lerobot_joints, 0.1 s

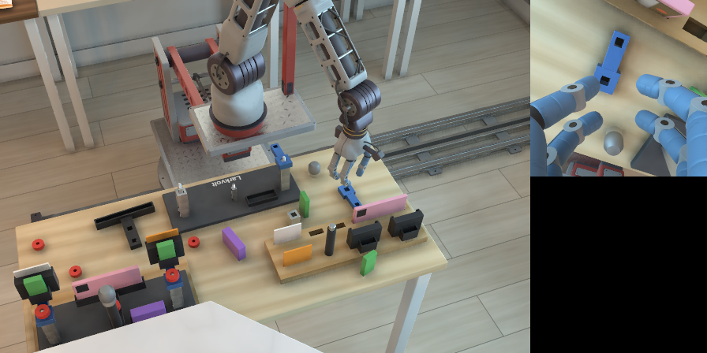R joints -23 15 122 0 43 88, 719 170 104, 0 0 -100, 43 -90 1, 30, tips 18 -23 146, 18 23 147, -18 23 147, -18 -23 146. Torso joints 272. Base. Camera 1684 -419 1311, -63 23 -74, 35 94 0
{"j1.pos": -23.1, "j2.pos": 15.1, "j3.pos": 121.7, "j4.pos": -0.4, "j5.pos": 43.2, "j6.pos": 87.7, "grip.pos": 24, "thumb_x.pos": 18.3, "thumb_y.pos": -23.1, "thumb_z.pos": 146.2, "index_x.pos": 18.4, "index_y.pos": 23.4, "index_z.pos": 146.6, "middle_x.pos": -18.4, "middle_y.pos": 23.2, "middle_z.pos": 146.7, "ring_x.pos": -18.4, "ring_y.pos": -23.4, "ring_z.pos": 146.2, "t1.pos": 272.4, "forward.pos": 0.0, "left.pos": 0.0, "turn_left.pos": 0.0}

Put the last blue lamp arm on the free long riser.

{"j1.pos": -24.0, "j2.pos": 19.6, "j3.pos": 120.3, "j4.pos": -0.4, "j5.pos": 40.2, "j6.pos": 107.2, "grip.pos": 24, "thumb_x.pos": 18.3, "thumb_y.pos": -23.2, "thumb_z.pos": 146.2, "index_x.pos": 18.4, "index_y.pos": 23.4, "index_z.pos": 146.7, "middle_x.pos": -18.4, "middle_y.pos": 23.1, "middle_z.pos": 146.6, "ring_x.pos": -18.4, "ring_y.pos": -23.9, "ring_z.pos": 146.1, "t1.pos": 272.4, "forward.pos": 0.0, "left.pos": 0.0, "turn_left.pos": 0.0}
